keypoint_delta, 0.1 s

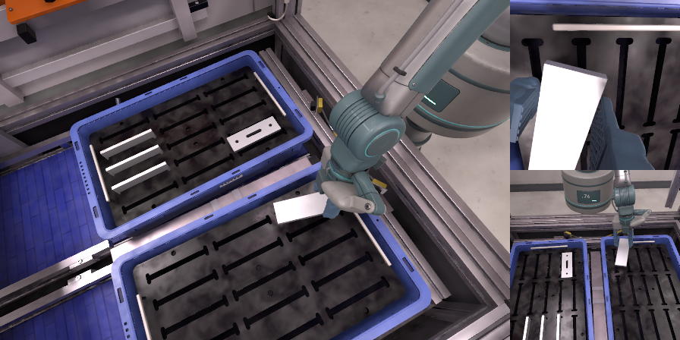R 138 552 149, 0 97 -22, 16 -22 -96, 50. Camera 1460, -4 91 41, 100 4 0

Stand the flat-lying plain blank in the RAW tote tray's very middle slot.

R477480500548494463511486484
